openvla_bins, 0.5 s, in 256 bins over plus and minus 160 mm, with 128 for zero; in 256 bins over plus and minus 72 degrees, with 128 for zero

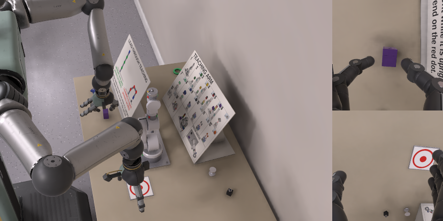R -112 275 1462, -3 70 71, -42 -65 63, 126, tips 0 -74 144, 23 72 147, 0 72 146, -23 72 147. L -279 -7 1938, -7 46 89, 99 -10 13, 39, tips 0 30 145, 23 -99 133, 0 -28 146, -23 -101 130. Base. Camera 1432, 3 -71 -71

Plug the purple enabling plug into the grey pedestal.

128 128 128 128 128 128 254 128 128 128 128 128 128 128 128 128 128 128 128 128 128 129 128 128 128 81 128 128 128 128 129 129 128 128 128 128 128 128 128 128 128
